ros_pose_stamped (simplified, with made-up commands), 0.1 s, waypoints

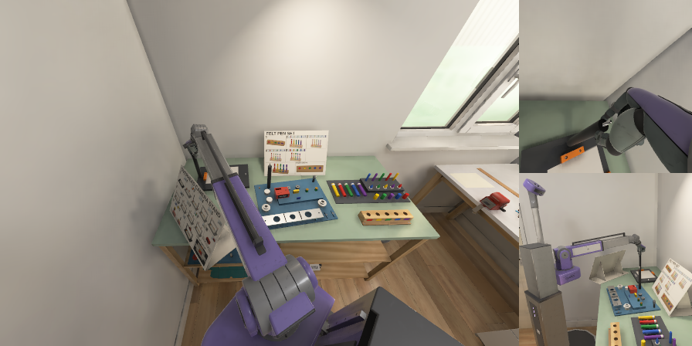R 852 -254 1023, 0 0 -100, 100 1 0, 2, tips 14 32 122, 17 64 123, 7 34 82, -8 30 75, -17 31 65. Base. Head -49 44. Camera 12 108 1667, 48 -54 -69, -75 -66 0
pose: {position: {x: 0.8522, y: -0.2535, z: 1.0233}, orientation: {x: -0.705, y: -0.709, z: -0.003, w: 0.001}}
gripper: {position: 0.0020}
thumb: {thumb_x: 0.0144, thumb_y: 0.0321, thumb_z: 0.1221}
index: {index_x: 0.0175, index_y: 0.0640, index_z: 0.1226}
middle: {middle_x: 0.0069, middle_y: 0.0342, middle_z: 0.0816}
ring: {ring_x: -0.0079, ring_y: 0.0297, ring_z: 0.0752}
little: {little_x: -0.0175, little_y: 0.0308, little_z: 0.0646}
base: {forward: 0.0000, left: 0.0000, turn_left: 0.000}
head: {pan: -0.847, tilt: 0.759}

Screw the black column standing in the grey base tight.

pose: {position: {x: 0.8518, y: -0.2543, z: 1.0236}, orientation: {x: -0.708, y: -0.706, z: -0.001, w: 0.001}}
gripper: {position: 0.0000}
thumb: {thumb_x: 0.0194, thumb_y: 0.0472, thumb_z: 0.1165}
index: {index_x: 0.0187, index_y: 0.0478, index_z: 0.1182}
middle: {middle_x: 0.0069, middle_y: 0.0342, middle_z: 0.0812}
ring: {ring_x: -0.0079, ring_y: 0.0297, ring_z: 0.0754}
little: {little_x: -0.0174, little_y: 0.0309, little_z: 0.0643}
base: {forward: 0.0005, left: 0.0004, turn_left: 0.000}
